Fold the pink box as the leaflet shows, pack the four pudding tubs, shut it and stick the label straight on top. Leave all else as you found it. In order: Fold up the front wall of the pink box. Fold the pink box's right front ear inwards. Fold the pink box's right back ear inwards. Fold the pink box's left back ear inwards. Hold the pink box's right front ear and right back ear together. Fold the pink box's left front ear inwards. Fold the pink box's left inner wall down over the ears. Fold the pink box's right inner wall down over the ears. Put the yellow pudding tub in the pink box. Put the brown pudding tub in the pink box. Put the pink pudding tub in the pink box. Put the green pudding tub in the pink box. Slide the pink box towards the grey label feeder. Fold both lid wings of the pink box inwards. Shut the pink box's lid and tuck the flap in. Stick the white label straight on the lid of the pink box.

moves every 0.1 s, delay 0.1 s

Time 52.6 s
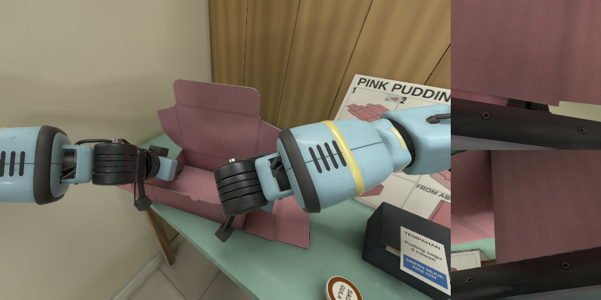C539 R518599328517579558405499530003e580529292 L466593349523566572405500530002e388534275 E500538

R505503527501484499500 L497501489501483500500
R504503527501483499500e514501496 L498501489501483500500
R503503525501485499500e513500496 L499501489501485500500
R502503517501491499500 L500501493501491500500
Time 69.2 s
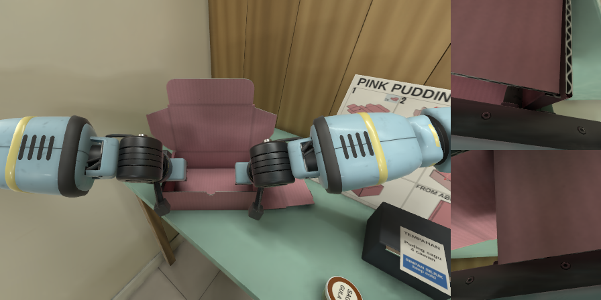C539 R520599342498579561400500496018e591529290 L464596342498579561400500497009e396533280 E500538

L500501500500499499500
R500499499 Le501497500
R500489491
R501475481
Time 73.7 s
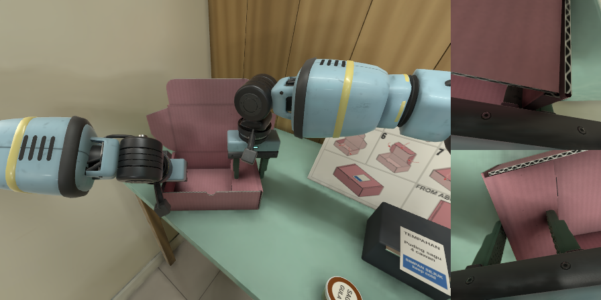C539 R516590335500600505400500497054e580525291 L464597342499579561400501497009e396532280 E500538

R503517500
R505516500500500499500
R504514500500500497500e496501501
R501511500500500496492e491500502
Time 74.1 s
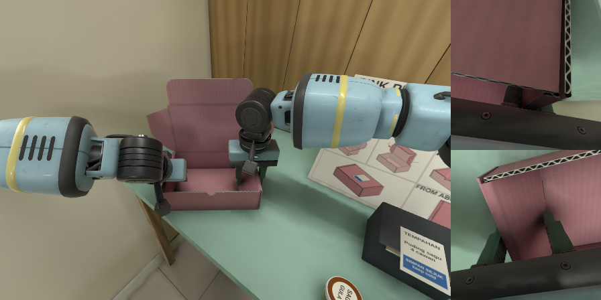C539 R517596335500600505400501496046e581529292 L464597342499579561400501497009e396532280 E500538

R500507500501500496500
R502507499500500497490
R503505500500500499462
R503504499
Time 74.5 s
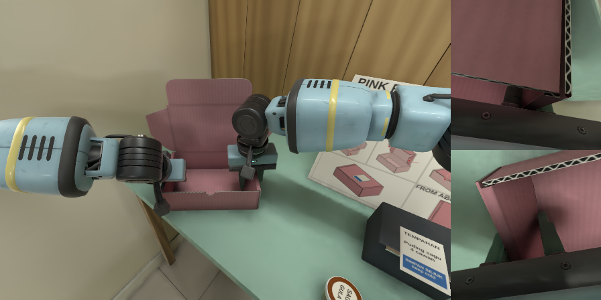C539 R518599335504600505400505497029e579529293 L464597342498579561400500496009e396533280 E500538

R501504499500500501500 L504499500501500499500
R499504499500499503500
R500504499499499504500
R501504499499500505500
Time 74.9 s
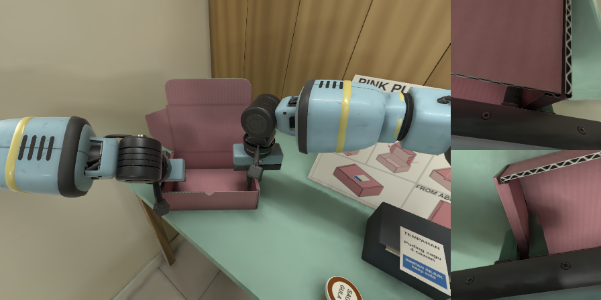C539 R519599335499600505400499497009e583530292 L464597342498579561400500496009e396532280 E500538

R501503499499500505500
R501503500499500505511
hold
hold
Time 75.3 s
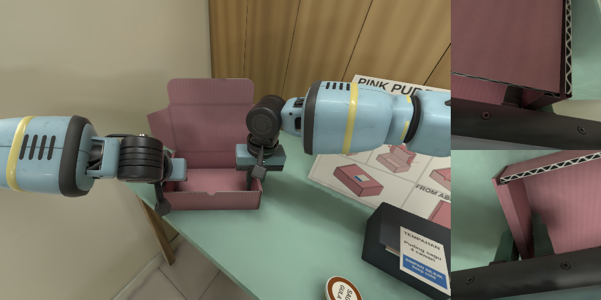C539 R520599335495600505400495497020e585530291 L464597342498579561400501496009e397532280 E500538

hold
R500500500501500501500
R500499503507500499500
R500498507513500498500
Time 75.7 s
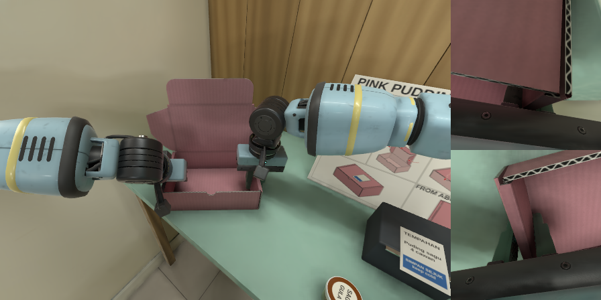C539 R520599335493600506400493497020e587531291 L464597342498579561400501496009e396533280 E500538

R501497509516500498500
R501497509517500498500e503487496
R501498509517500497500
R501498510517500497500
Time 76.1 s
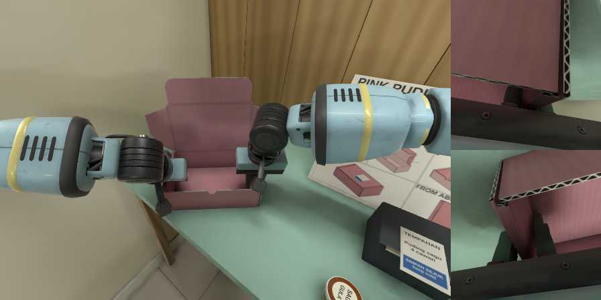C539 R520598338496596529400497496020e588527290 L464597342498579561400501495009e397532280 E500538

R501498510517500497500
R501498509516500497500
R501497509516501497500
R501498509516501498500e495498501
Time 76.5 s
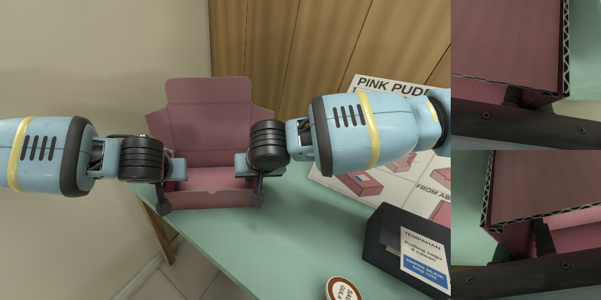C539 R520597342499586551400502495020e588524289 L464596342497579561400501495009e397532281 E500538

R501504506511500498500e496499501
R501509503
R501511501500501499480
R502510501500501499500
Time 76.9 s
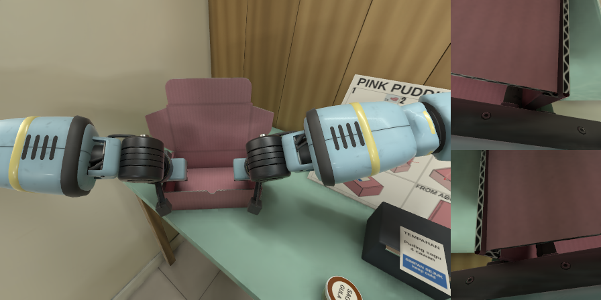C539 R519597344500579561400503496020e587524290 L464597342497579561400500495009e397532281 E500538

hold
hold
hold
hold
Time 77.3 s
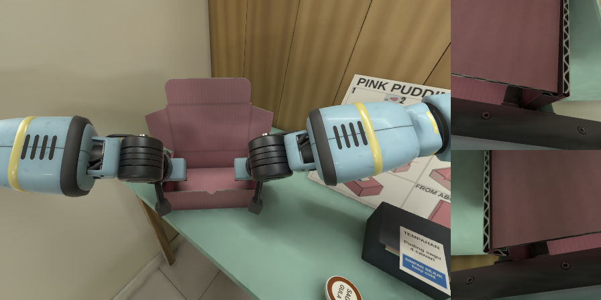C539 R519597344498580560400501495010e588524289 L464597342497579561400500495009e397532281 E500538

R501513502
R502515502501502497511
R502516501
hold
hold
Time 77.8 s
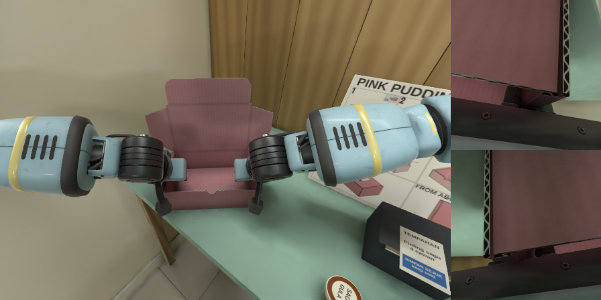C539 R519598344498580560400502495020e588524290 L464597342497579561400500495009e397532281 E500538

R501514502502501498500
R501516502
R501518502
R501519502
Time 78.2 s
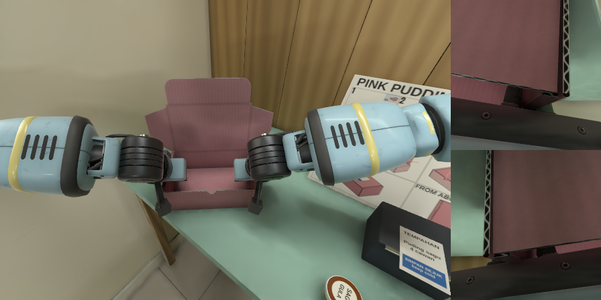C539 R520598344499580559400503495020e587524290 L464597342497579561400500494009e397533281 E500538

R501517502
R501507503503501501500
R501497503504501502480
R501496503
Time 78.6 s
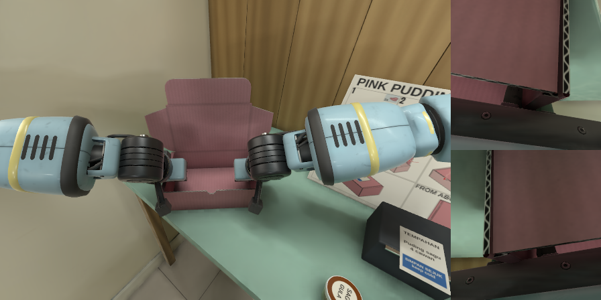C539 R520598343498581558400502495020e588525290 L464597342497579561400500495009e397532281 E500538

R500497503
R500499502502501500500
hold
hold
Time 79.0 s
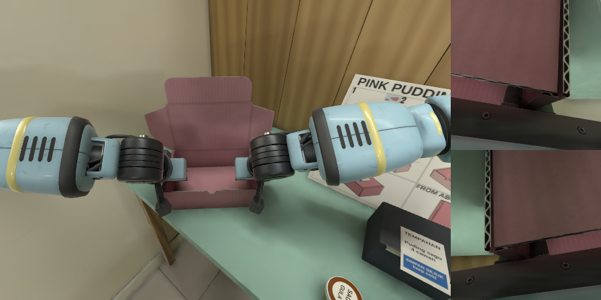C539 R520597343497580560400500495009e589525289 L464596343497578562400501495009e397532280 E500538

R497496506502498500500e497496500 L498498495499498499500
R494493510502494500500 L495494492499494499500
R492492511501493500500 L494493491498493500500
R492494511501493500500 L494495491498493500500
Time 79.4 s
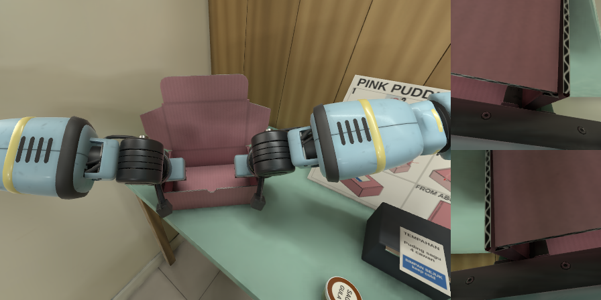C539 R518596346493580560401500488009e589524289 L463595341493578562401501488009e397532280 E500538

R491496512501492500500 L494497491498492499500
R490499512501492500500 L494499490498492500500e501497500
R494500508 Le501497500
R498500504 L500500497499499499500
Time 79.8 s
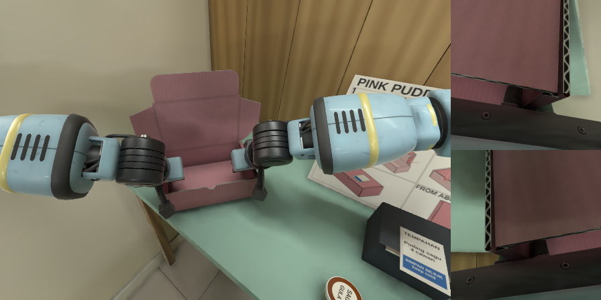C539 R514594349485580558403500475009e589524289 L460594338485578560403500476009e397531281 E500538

L501501498499501499500
R500500502501501500500
hold
hold
hold
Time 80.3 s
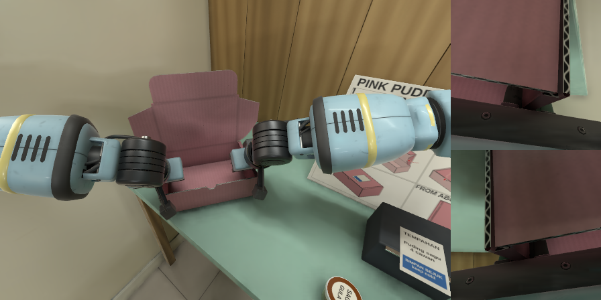C539 R514595350485580558403500475009e588525289 L460594337485578560403501475009e397531281 E500538

B499503494
B496509483
L500500498 B494516469
B492522458
B490527448
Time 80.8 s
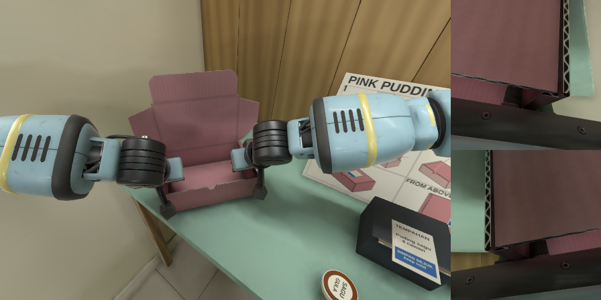C539 R514595350484580558403500475009e588525289 L460594337485578560403501475009e397531281 E500538

B488531441
B487534435
B487536432
B488536431
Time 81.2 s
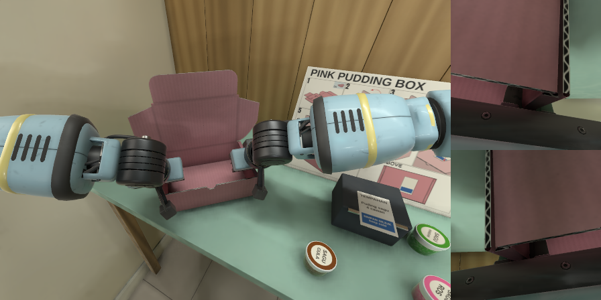C539 R514595350484580558403500475009e588525289 L460594337485578560403500475009e397531281 E500538

B488535433
B488533436
B489530443
B491525451
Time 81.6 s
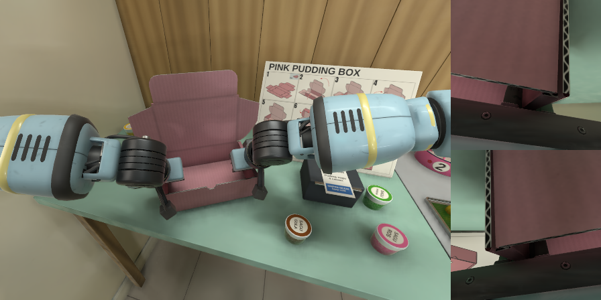C539 R514595350484580558403500475009e589525289 L460594337485578560403501475009e398531281 E500538

B493520461
B495514473
B497507485
hold
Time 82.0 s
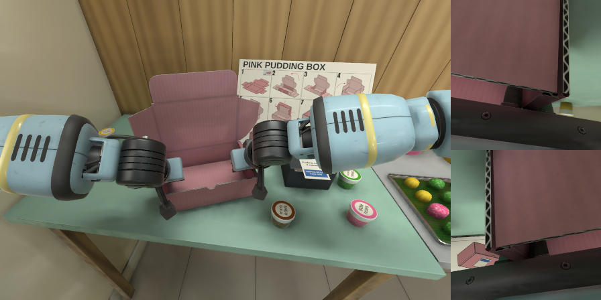C539 R514595350485580558403500475009e589525289 L460594337485578560403501475009e398531281 E500538

hold
hold
hold
hold
